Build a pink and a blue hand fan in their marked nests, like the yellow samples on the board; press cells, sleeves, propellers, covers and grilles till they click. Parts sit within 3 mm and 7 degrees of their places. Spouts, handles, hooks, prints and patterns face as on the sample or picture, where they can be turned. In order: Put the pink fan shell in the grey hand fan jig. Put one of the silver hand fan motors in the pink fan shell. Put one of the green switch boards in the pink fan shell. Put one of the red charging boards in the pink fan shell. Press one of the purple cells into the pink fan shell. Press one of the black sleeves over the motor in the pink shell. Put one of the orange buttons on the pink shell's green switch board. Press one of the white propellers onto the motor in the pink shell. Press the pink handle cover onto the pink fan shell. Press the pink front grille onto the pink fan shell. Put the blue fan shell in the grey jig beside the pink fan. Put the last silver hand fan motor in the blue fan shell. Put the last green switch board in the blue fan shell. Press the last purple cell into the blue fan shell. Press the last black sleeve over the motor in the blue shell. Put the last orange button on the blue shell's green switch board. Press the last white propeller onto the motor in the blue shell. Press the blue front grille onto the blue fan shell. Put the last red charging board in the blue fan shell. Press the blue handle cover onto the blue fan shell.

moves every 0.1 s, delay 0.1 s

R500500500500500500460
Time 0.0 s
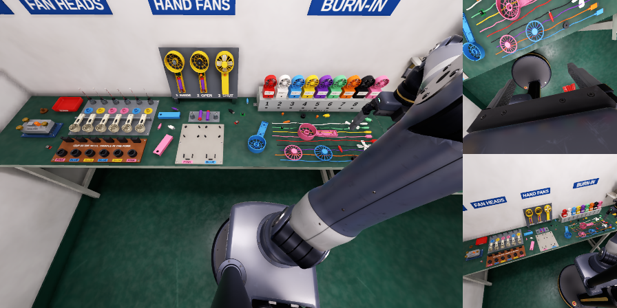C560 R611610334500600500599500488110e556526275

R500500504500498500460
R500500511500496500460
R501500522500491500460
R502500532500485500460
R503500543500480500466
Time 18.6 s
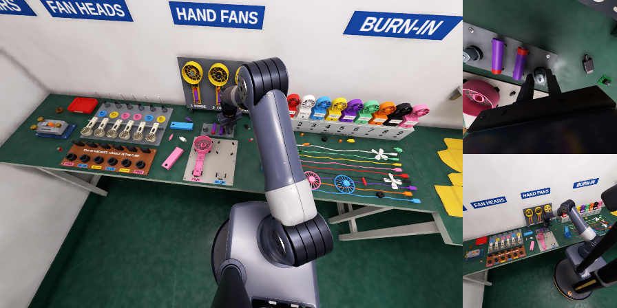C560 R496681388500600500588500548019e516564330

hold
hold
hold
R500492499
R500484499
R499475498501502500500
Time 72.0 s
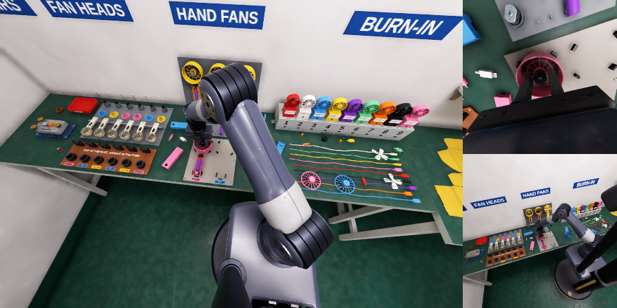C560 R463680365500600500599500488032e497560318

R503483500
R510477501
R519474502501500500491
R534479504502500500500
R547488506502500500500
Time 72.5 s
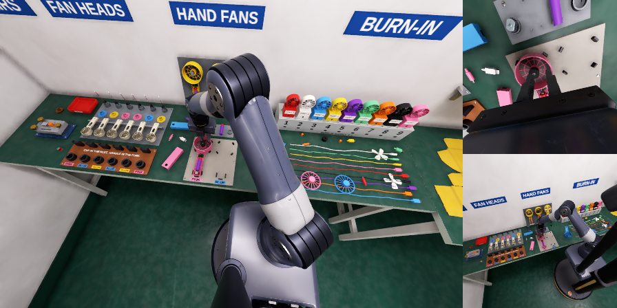C560 R471669367500600502599500488023e505552314

R556495508503500499500
R561498508503500499500
R563499508503500499500
R563499509
R562500508503500499500
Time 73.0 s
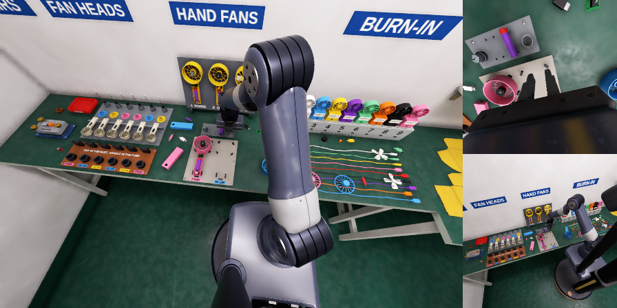C560 R503667372501600507599500488023e521545315

R564500508503500499500
R563499508503500499500
R563499509503500500500
R564499509503500500500
R562500509503500499500
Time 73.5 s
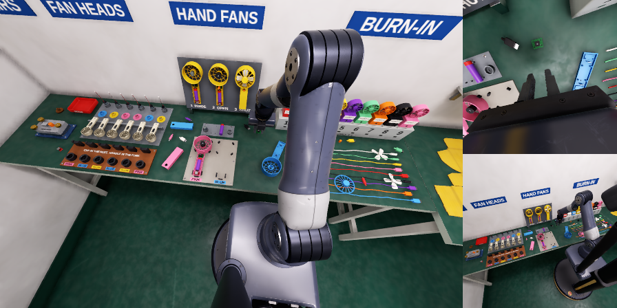C560 R538667376501599512599501488023e539544316

R563500509503500499500
R563499509503500499500
R561499508503501499500
R562500508503501499500
R560502508503500499500
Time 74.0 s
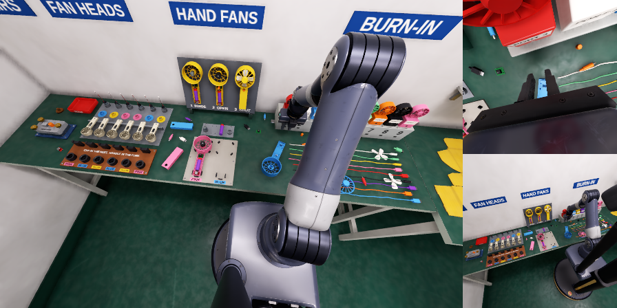C560 R572667381502598517599500487023e556547317

R555505508503500499500
R543512506
R530518503501500499500
R515519501501500499500
R505516500
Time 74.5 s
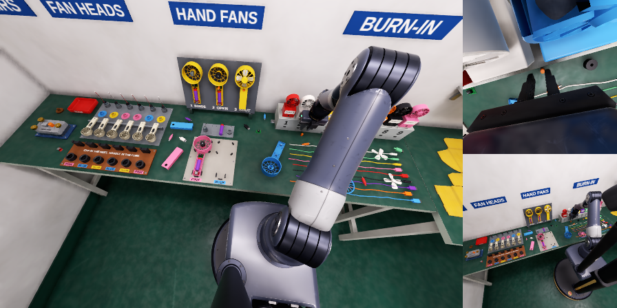C560 R593675384503598520599500488023e568555321

R501509500
hold
R499499499501500500500
hold
hold
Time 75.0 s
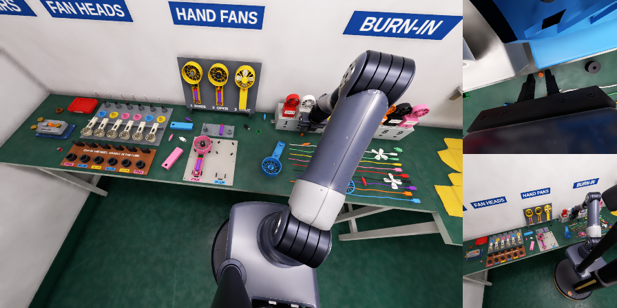C560 R593677384503598521599500487023e569556322

hold
hold
hold
R499499499
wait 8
R500504499
R500509500
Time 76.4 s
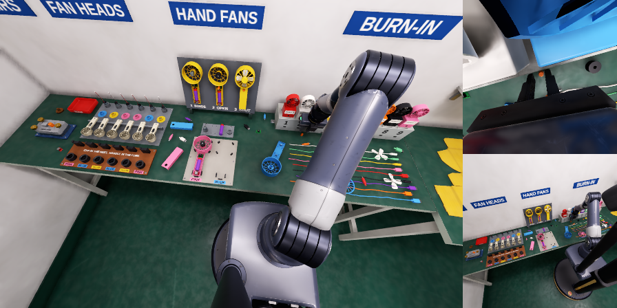C560 R593677384503598521599500487023e569556322

R500513500
R500514499
R500512499
R500507499
R500503499
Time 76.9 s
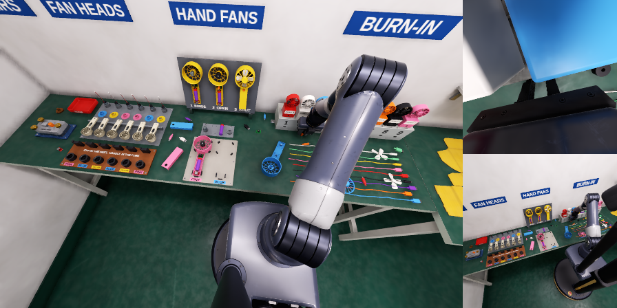C560 R593684384503598521599500487023e570560325

hold
R500499500500500500486
hold
hold
hold
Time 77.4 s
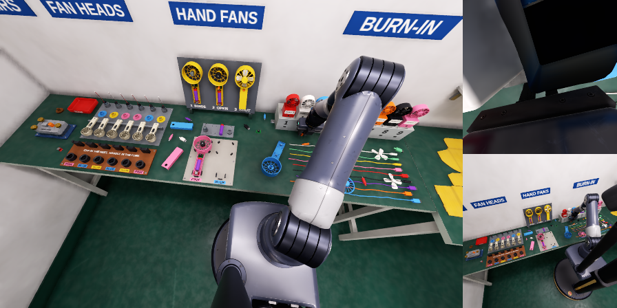C560 R593685385503598521599500487012e570561325

hold
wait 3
R500492499
R499483499
R496472498
R490465496
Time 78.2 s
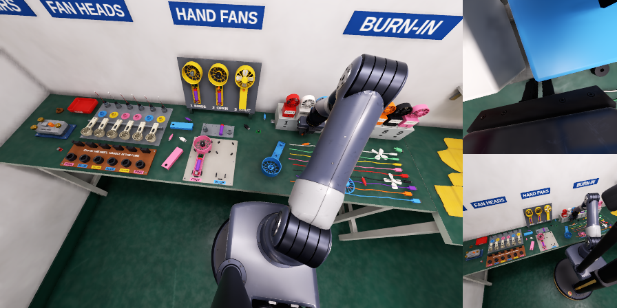C560 R592680384503598521599500487011e568556322

R479468494
R468475491
R456485488
R448494486
R443498485
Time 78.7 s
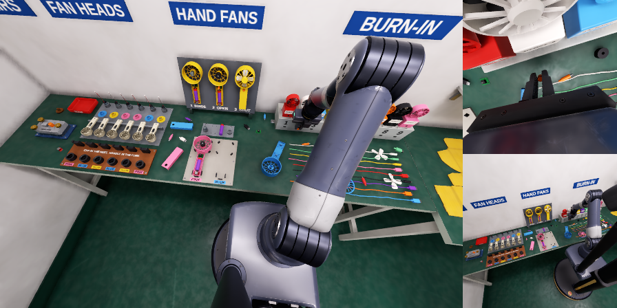C560 R576667380503598521599500487011e556545315

R440499484
R440499484
R442500485
R441500485
R440499484
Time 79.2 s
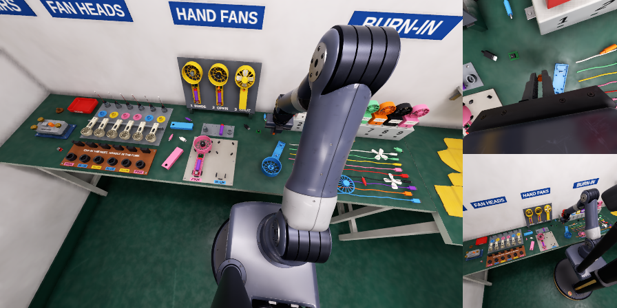C560 R543667372503598521599499487011e539540311

R441499484
R441500484
R442500484
R442499485
R442499485
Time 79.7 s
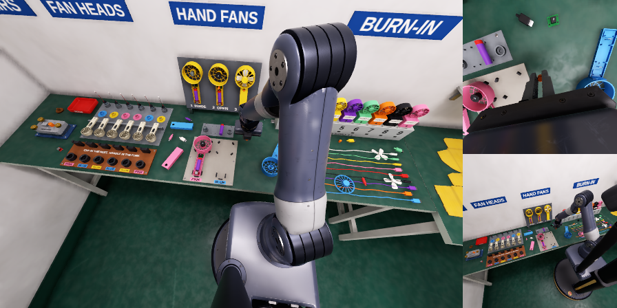C560 R507667363503598521599499487011e522539307

R442500485
R441500485
R441500484
R443501485
R447503486
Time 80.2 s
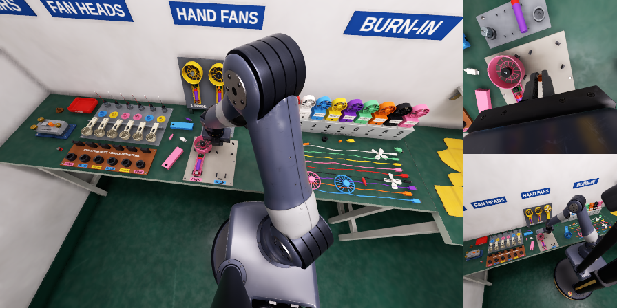C560 R478667356503598521599500487011e505543303

R459508489
R471513492
R485515496
R495514498
R500508500
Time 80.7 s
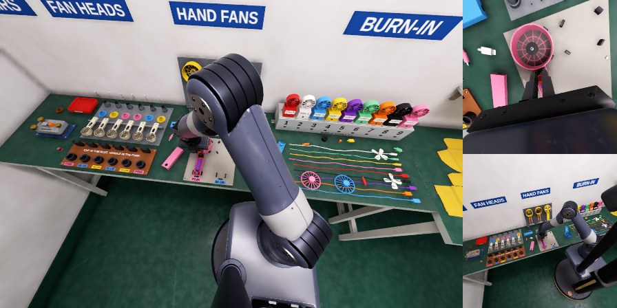C560 R461673351503598521599500487011e495549303

hold
hold
hold
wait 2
R502500499
hold
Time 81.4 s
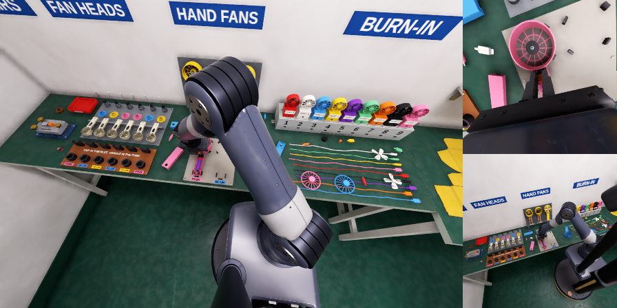C560 R461675352503598521599500487011e495549304

R501499500
hold
R501499500
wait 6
R501501499
R500503499500499500500
R500505500
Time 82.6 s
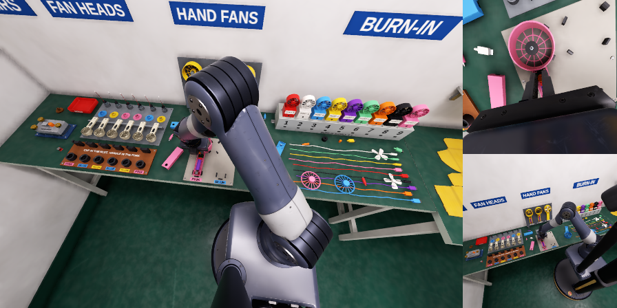C560 R461675352502598521599500488011e495550304

R501505500
R501504499
R501504499
R501504500
R501504500
